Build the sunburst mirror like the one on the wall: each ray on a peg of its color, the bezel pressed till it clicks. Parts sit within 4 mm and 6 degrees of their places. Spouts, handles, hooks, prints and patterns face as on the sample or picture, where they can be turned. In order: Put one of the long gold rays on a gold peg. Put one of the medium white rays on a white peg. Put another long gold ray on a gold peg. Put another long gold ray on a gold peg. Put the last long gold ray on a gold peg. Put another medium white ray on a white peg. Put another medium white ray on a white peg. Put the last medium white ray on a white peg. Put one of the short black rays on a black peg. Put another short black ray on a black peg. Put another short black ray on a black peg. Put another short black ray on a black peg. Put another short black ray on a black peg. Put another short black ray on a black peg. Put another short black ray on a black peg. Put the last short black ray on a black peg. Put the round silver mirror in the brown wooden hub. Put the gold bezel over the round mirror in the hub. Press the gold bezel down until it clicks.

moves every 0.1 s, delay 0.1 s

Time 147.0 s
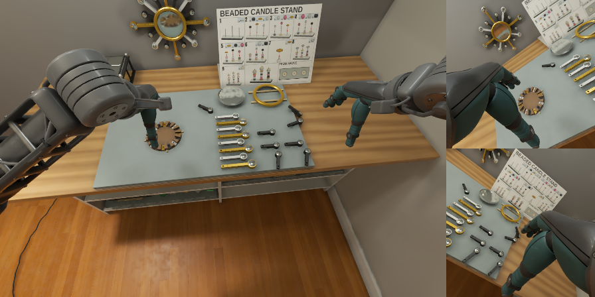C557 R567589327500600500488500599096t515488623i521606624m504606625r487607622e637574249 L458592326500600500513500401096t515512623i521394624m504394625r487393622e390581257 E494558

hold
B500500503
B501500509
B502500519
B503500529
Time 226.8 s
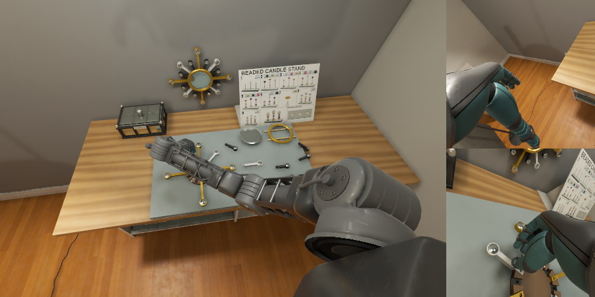C555 R464692378504600500546498589016t515531625i524563626m506562626r490540566e528645310 L401597242500600501593500462096t515512623i521394624m504394625r487393622e427586149 E432554

R525499498500464500500e565509507
R527499498500463500500e567503509
R527499498500463501500e566496509
R527499498499463501500e565489511
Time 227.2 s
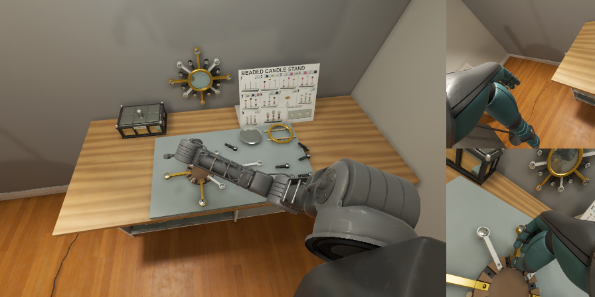C555 R474691377504600502498498600016t515531625i524563626m506562626r490540566e552649312 L401597242500600501593500462096t515512623i521394624m504394625r487393622e427586149 E432554

R527498499499463501500e562482514
R527499499500464501500e559475517
R527499499500464501500e556468520
R528500499499463500500e551461523
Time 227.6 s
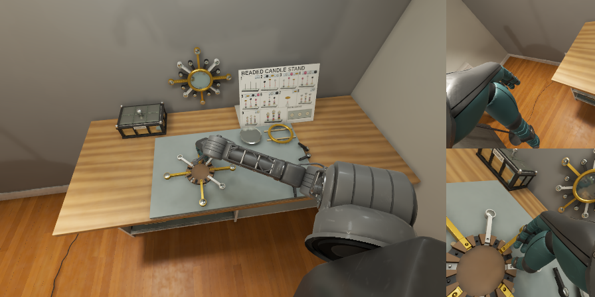C554 R481687374502600503448498586016t515531625i524563626m506562626r490540566e574639316 L398594240500600501593500463096t515512623i521394624m504394625r487393622e424583147 E432554

R528500500499463500500e544454527
R528500500500463500500
R527500500500464500500
R526500500499466500500
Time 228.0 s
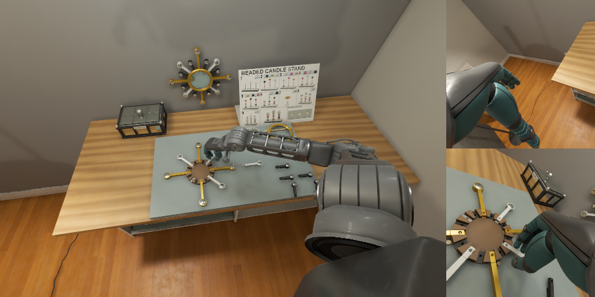C555 R495690375501600503412499548016t515531625i524563626m506562626r490540566e596624327 L401597242500600501593500462096t515512623i521394624m504394625r487393622e427586149 E432554

R523500501499469500500e507451527
R522501501499471500500e503471514
R521501499499471500500
R521501499500470500500
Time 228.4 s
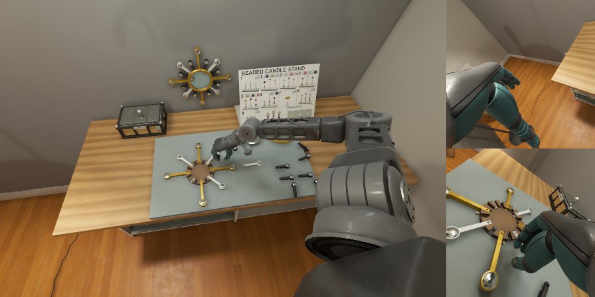C555 R504690375500600502400499507016t515531625i524563626m506562626r490540566e601605338 L401597242500600501593500462096t515512623i521394624m504394625r487393622e427586149 E432554

R522501499500467500500
R524502498499464500500
R525501498499463500500
R525502498500462500500
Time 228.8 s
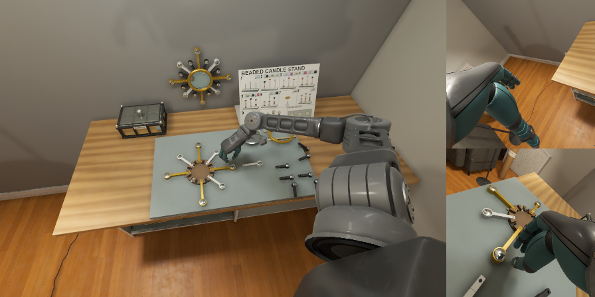C554 R510687372499600501408499461016t515531625i524563626m506562626r490540566e597604335 L398594240500600500593500463096t515512623i521394624m504394625r487393622e424583147 E432554

R525502498500462499500e487494513
R526503498500462499500e485492515
R526502499500462499500e486491513
R526503498500463499500e486491512
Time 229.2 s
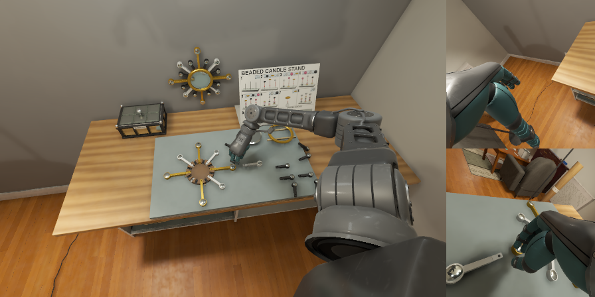C555 R524691373499600500440499420016t515531625i524563626m506562626r490540566e596607340 L401597242500600501593500462096t515512623i521394624m504394625r487393622e427586149 E432554

R525503498501463499500e488489512
R525503499501463499500
R523503499500467500500
R519503499500472500500
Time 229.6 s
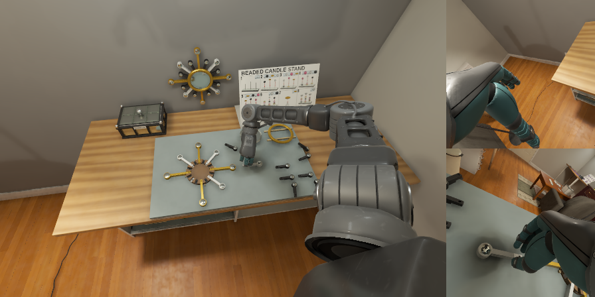C555 R534693372499600500487500401016t515531625i524563626m506562626r490540566e591603345 L401598242500600500593500462096t515512623i521394624m504394625r487393622e427587149 E432554

R514503499500480499500
R509502499500487499500
hold
R502501500500498500500
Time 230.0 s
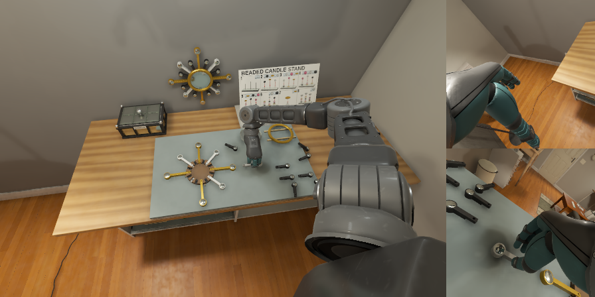C555 R539693372500600499513500401016t515531625i524563626m506562626r490540566e589602346 L401597242500600500593500462096t515512623i521394624m504394625r487393622e427586149 E432554

R500501500
hold
hold
R499504500
R498508500
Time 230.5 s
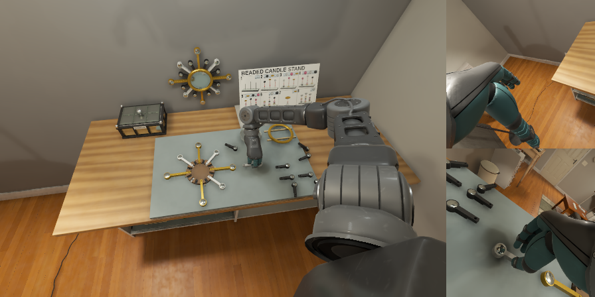C555 R539694372500600500513500401016t515531625i524563626m506562626r490540566e589602346 L401597242500600500593500462096t515512623i521394624m504394625r487393622e427586149 E432554

R498511500
R499511500
R500509500
R500506500t500505500i500494500m500494500
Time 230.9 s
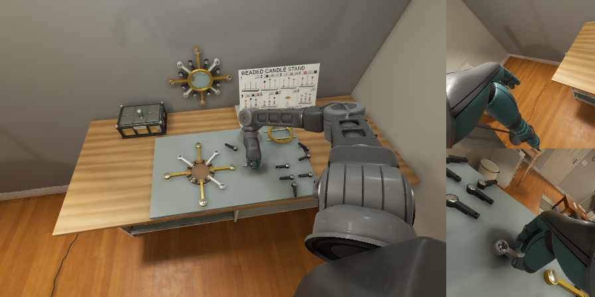C555 R539697372500600499513499401016t515531625i524563626m506562626r490540566e588605346 L401597242500600500593500462096t515512623i521394624m504394625r487393622e427586149 E432554

hold
Rt500505500i500494500m500494500
Ri500493500m500493500
Rt500503499i499497499m500498499
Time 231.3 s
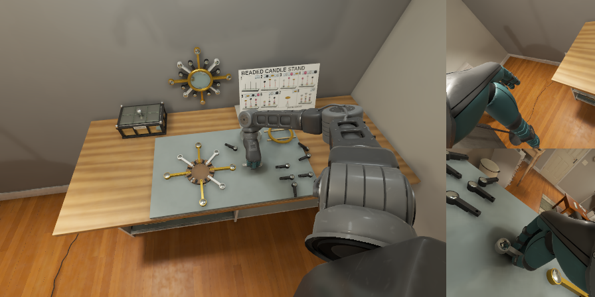C555 R539699372500600499513499401008t515534625i524557626m507557626r490540566e587606345 L401597242500600500593500462096t515512623i521394624m504394625r487393622e427586149 E432554

Rt500508497i498497498m499497497r500500498
R500500500t501512496i499497498m499497497r500500497
R500495500t501510497r500500497
R500490500i499494498m500495498r500500497
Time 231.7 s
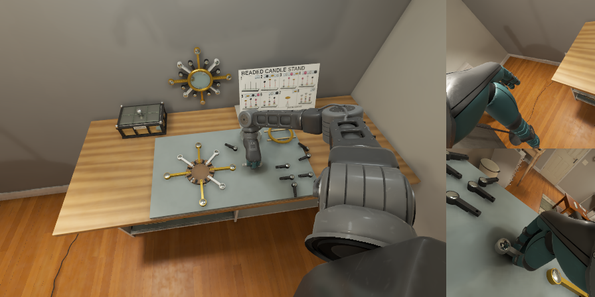C555 R539699372500600500513500401006t515535624i524557626m506556625r490540564e587606345 L401597242500600500593500462096t515512623i521394624m504394625r487393622e427586149 E432554

R500484501r500500497
R500481500500501500500e505481505
R496484498500505500500i499495498r500501497
R490489496500510500500
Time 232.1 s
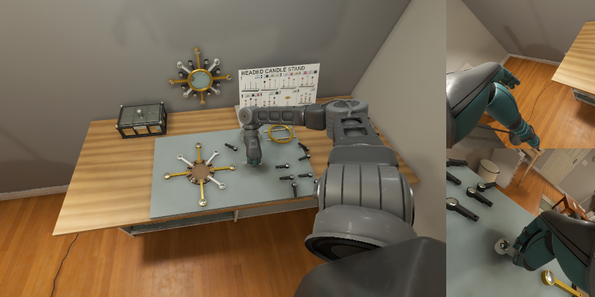C555 R539693372500600500513500401006t515535624i524556626m506556626r490540560e589601347 L401597242500600500593500462096t515512623i521394624m504394625r487393622e427586149 E432554

R480493492500518499500
R472494489501525499500r500501498
R465495487501532499500
R461496486501536499500
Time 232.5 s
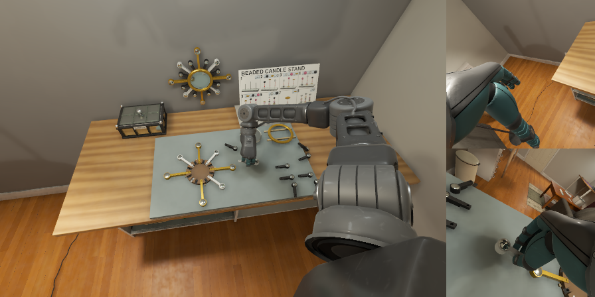C554 R528686368501600501491501400006t515535624i524556625m506556626r490541558e587597345 L398594240500600500593500463096t515512623i521394624m504394625r487393622e424583147 E432554

R459496485501537499500r500501499e507506494
R459496485501537498500
R460497485500537498500
R459498485500537499500
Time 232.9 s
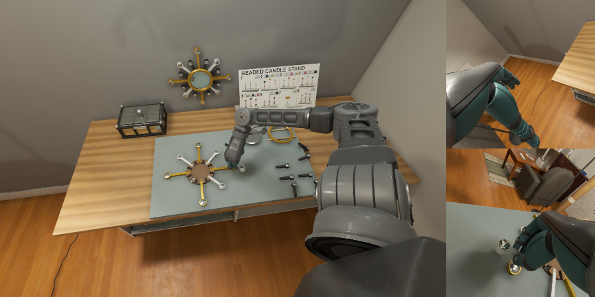C554 R512685362504600502444504417006t515535624i524556625m506556626r490543556e590599342 L398594240500600500593500463096t515512623i521394624m504394625r487393622e424583147 E432554

R459500485500537499500e499499501
R459500486500537498500
R461501486500536498500
R462502486499535499500e491509501
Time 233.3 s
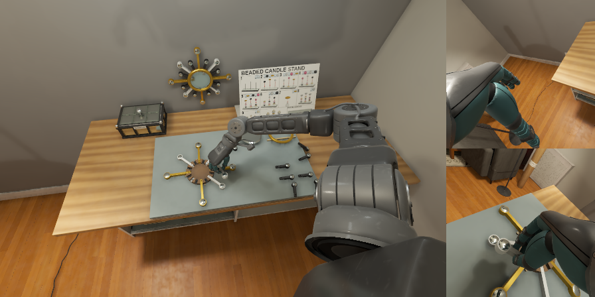C554 R496684356507600499410506456006t515535624i524556625m506556626r490543556e589599343 L398594240500600500593500463096t515512623i521394624m504394625r487393622e424583147 E432554

R462504485499534499500e492537486
R459505484499536499500e489554477
R458505483499537499500e481556474
R458505485499537499500e474555471
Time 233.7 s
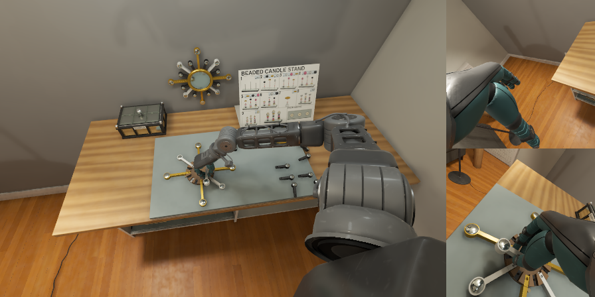C554 R480686350508599494400508503006t515535624i524556625m506556626r490543556e585610339 L398594240500600500593500463096t515512623i521394624m504394625r487393622e424583147 E432554

R463505488498534499500
R467506489499529499500
R477507492499522499500
R485507495500515500500
